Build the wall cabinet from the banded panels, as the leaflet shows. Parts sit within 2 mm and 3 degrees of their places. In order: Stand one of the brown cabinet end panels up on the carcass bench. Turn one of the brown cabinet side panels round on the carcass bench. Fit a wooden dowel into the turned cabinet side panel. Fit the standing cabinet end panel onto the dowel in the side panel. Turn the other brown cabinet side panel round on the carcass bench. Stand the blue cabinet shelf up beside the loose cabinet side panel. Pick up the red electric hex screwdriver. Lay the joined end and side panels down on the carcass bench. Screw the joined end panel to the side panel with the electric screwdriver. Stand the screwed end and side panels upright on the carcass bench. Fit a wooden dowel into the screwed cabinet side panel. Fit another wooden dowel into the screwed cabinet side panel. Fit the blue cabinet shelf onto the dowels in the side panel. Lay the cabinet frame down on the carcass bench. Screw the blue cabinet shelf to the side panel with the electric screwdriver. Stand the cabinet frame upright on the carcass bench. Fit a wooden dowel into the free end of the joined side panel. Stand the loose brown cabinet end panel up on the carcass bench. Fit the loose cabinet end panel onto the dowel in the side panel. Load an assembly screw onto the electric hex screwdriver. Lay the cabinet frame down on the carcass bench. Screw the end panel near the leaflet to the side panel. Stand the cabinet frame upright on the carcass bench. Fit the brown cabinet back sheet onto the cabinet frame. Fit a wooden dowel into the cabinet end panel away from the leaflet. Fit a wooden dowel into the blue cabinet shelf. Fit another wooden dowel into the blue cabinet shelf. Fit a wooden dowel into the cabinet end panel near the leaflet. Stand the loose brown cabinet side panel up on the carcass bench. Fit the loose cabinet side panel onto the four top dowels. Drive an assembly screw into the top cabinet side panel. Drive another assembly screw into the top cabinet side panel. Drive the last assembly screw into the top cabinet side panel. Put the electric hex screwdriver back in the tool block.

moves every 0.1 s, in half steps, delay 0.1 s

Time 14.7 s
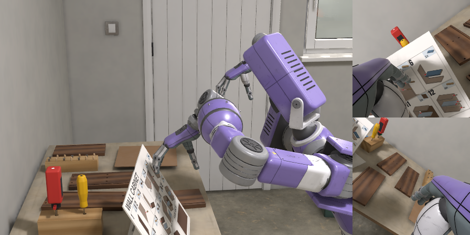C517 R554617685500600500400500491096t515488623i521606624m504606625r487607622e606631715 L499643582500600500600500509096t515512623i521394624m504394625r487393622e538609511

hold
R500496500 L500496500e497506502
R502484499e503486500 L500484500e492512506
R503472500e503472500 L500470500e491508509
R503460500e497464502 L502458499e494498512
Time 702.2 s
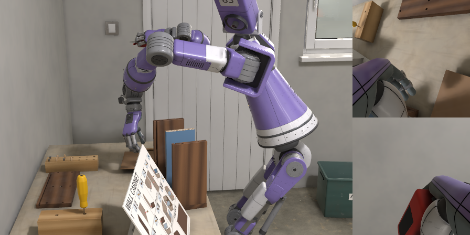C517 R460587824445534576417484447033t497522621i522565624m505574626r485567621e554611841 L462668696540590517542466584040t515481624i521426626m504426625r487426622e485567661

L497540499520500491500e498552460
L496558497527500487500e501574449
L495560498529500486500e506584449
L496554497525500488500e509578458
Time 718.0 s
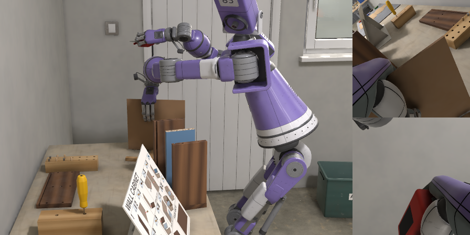C517 R460586824445534576417484447033t496522621i521565624m504574626r485567622e554611841 L467659762500600504511496599011t515466624i521439626m504440625r487439621e495597717

L502496504t500501501
Rr503494499 L501498502498498501500
hold
hold
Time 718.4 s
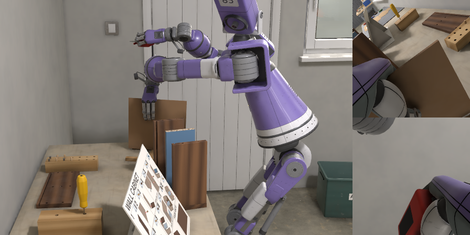C517 R460586824445534576417483447033t496522621i521565624m504574626r485567622e554611841 L467658763499600501509499600012t515466625i521439626m504440625r487439621e497597720

Lt500497500i500503500m500502500r500502500
Lt500494500i500506500m500504500r500505500
Lm500504501
Li500506500m500505501r500505500
Lt500500499i500506500m500505500r500505500
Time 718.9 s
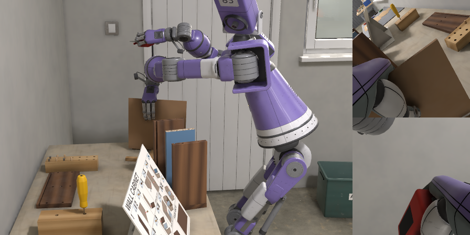C517 R460586824445534576417483447033t496522621i521565624m504574626r485567622e554611841 L467658763499600501509499600004t515463625i521444626m504443625r487443621e497597720

Lt500493498i500503499m500501499r500506500
Lt502479492i499509495m500504497
Lt505464483i499517491m501508495r501505498
Lt506457475i499523487m501511494r502508496
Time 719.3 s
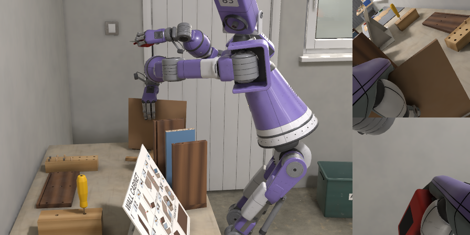C517 R460586824445534576417484447033t496522621i521565624m504574626r485567622e554611841 L467658763499600501509499600000t515461624i520447625m504447625r487448622e497597720

Lt506460475i499525486
Li500526486m500511494r501505497
hold
L500498500t504461476
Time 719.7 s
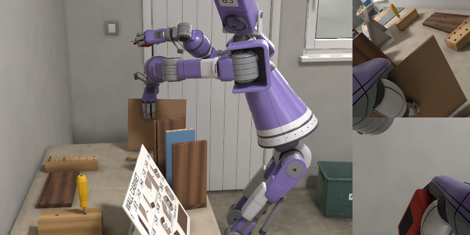C517 R460586824445534576417484447033t496522621i521565624m504574626r485567622e554611841 L467659763499600501509499600000t517458624i521446625m505448624r488450621e497597720

L500486500
L500474500
L500468500
L502468499e495470498
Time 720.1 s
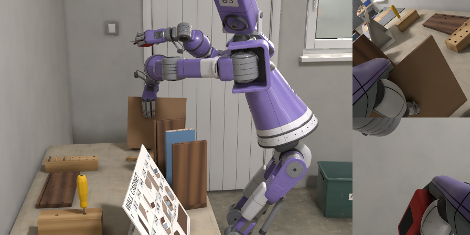C517 R460586824445534576417483447033t496522621i521565624m504574626r485567622e554611841 L467656763499600501509499600000t516458624i521446625m504448624r488450621e496596720

L502462499e495460498
L500460500499500498500e499462503
L500462500e501464506
L500468500499500498500e502472504
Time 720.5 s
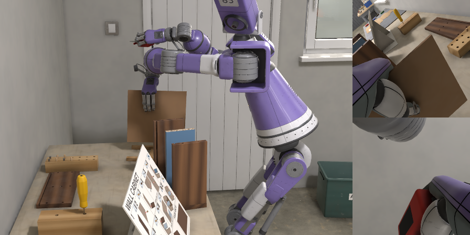C517 R460586824445534576417483447033t496522621i521565624m504574626r485567622e554611841 L467648763499600501509499600000t516458624i521446625m504448624r488450620e496588720

L500480500r501503499e502484504
hold
hold
hold
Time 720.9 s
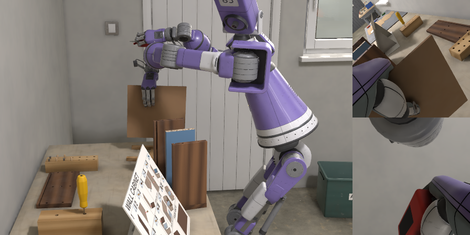C517 R460586824445534576417483447033t496522621i521565624m504574626r485567622e554611841 L467644763500600501509499600000t517458624i521446625m504448624r488450621e496584720

L493484488500508500500
L486466475501516502500
L478446460502524504500
L471434452502530504500
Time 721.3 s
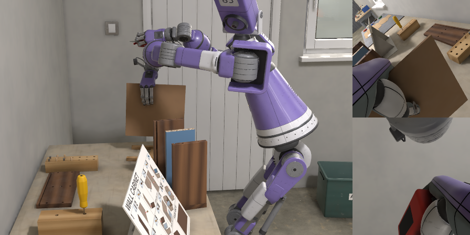C517 R460586824445534576417483447033t496522621i521565624m504574626r485567622e554611841 L465640760499600501515499599000t517458624i521446625m504448624r488450621e493581716

L467424445502532504500t503461476r500504498
L467422445505534504500e481434419
Re497500499 L467422445505534504500e497416420
L466422443502534504500e510408423
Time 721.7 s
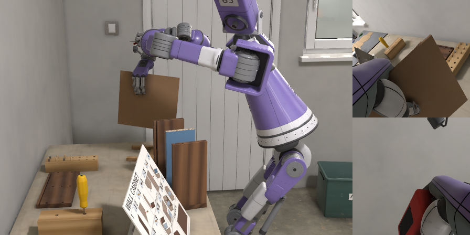C517 R460586824445534576417483447033t496522621i521565624m504574626r485567622e554611841 L458624749496600504539498592000t516458624i521446625m504448624r488450621e488568699

L466420443502534504500e515420421
L467422445503534505500
L466422443503534505500
L466422443503534505500
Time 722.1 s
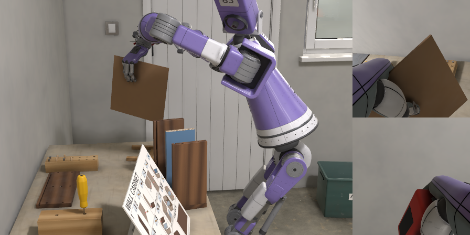C517 R460587824445534576417483447033t496522621i521565624m504574626r485567622e554611841 L451608737494599508562498579000t516458624i521446625m504448624r488450621e490552681

L467424445503534505500
L467424445503534505500
L468426447503532505500
L472436454502528504500
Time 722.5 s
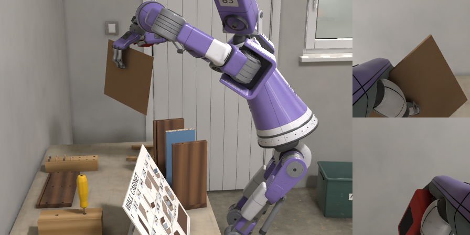C517 R460586824445534576417483447033t496522621i521565624m504574626r485567622e554611841 L443590725492599512580499560000t516458624i521446625m504448624r488450621e493547663

L478450464502522504500
L487468477501514502500t502461476
Rt514548480i499476490r503493499 L493482488500508500500
hold
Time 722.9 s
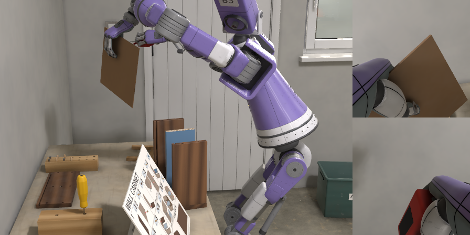C517 R460586824445534576417484447033t496522621i521565624m504574626r485567622e554611841 L438579717492599515589500545000t516458624i521446625m504448624r488450621e496546653

hold
Rt514548480i497478491r502495499
B500500501
B498498510
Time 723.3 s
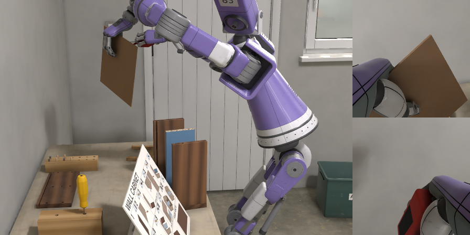C517 R460586824445534576417484447033t498521621i524565624m505574626r485567622e554611841 L438579716493599515590500544000t516458624i521446625m504448624r488450621e496546653

B495495526
B493492543
L503498501501500502500 B491490556
B490489560
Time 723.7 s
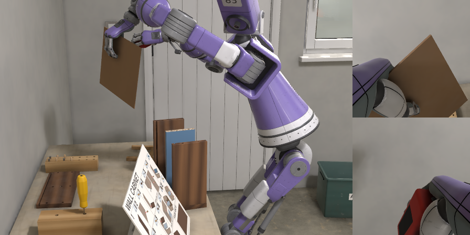C517 R455586816440534572421484441033t498521621i524565624m505574626r485567622e547611840 L440579707492599515586500551000t516458624i521446625m504448624r488450621e504546648

B490489557
B492490549
B494493535
B497497516
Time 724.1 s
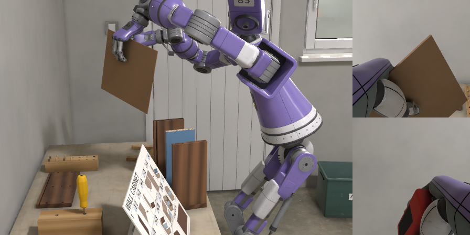C517 R445586797428534561432484429033t498521621i524565624m505574626r485567622e532611836 L450579687488598513576500565000t516458624i521446625m504448624r488450621e522547639

Lt501461477
hold
hold
hold
